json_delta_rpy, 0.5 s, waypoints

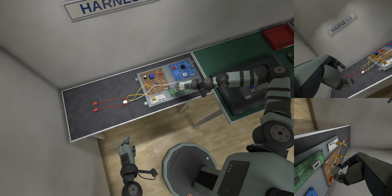R 492 -368 105, 54 -34 -77, 60 80 6, 10, tips 13 23 105, 13 53 106, 6 37 56, -8 35 50. L 522 96 293, 20 -46 -87, -81 41 -41, 21, tips 13 -16 104, 13 -63 105, 5 -37 62, -8 -34 55. Base. Camera 445 98 985, 18 -30 -94, -84 -54 1

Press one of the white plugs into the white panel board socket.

{"right": {"position": {"x": -8.8, "y": 1.8, "z": -34.1}, "rotation": {"roll": -0.7, "pitch": 0.5, "yaw": 0.8}, "grip": 0.00, "thumb": {"thumb_x": 0.8, "thumb_y": 8.0, "thumb_z": -1.8}, "index": {"index_x": 1.1, "index_y": -8.4, "index_z": -2.3}, "middle": {"middle_x": 0.0, "middle_y": 0.0, "middle_z": 0.2}, "ring": {"ring_x": 0.0, "ring_y": 0.0, "ring_z": 0.1}}, "left": {"position": {"x": 0.0, "y": 0.0, "z": 0.1}, "rotation": {"roll": -0.1, "pitch": 0.0, "yaw": 0.0}, "thumb": {"thumb_x": 0.2, "thumb_y": -0.3, "thumb_z": 0.0}, "index": {"index_x": -0.1, "index_y": 0.0, "index_z": 0.0}, "middle": {"middle_x": -0.1, "middle_y": -0.2, "middle_z": 0.3}, "ring": {"ring_x": 0.0, "ring_y": 0.3, "ring_z": 0.6}}}
